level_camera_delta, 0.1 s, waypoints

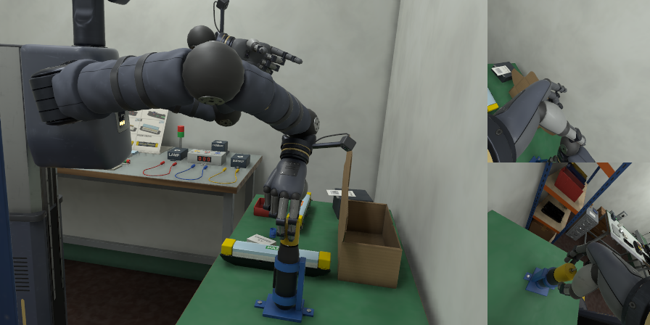R 110 332 799, -1 100 0, -32 0 -95, 44, tips 15 17 124, 24 76 125, 6 76 125, -10 41 65, -21 39 59. L 90 -1 1050, 59 14 -79, -77 -17 -61, 72, tips 15 12 123, 16 -105 124, 6 -43 75, -10 -40 66, -21 -39 60. Base. Camera 516, 1 24 97, 100 -5 0

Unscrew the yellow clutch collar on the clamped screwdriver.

R501499500500609500501t500499500i500500500m500500500r500499501l500500501 L500500500500500500499t500500500i501500500m500500500r500500501l501501500 B500500500
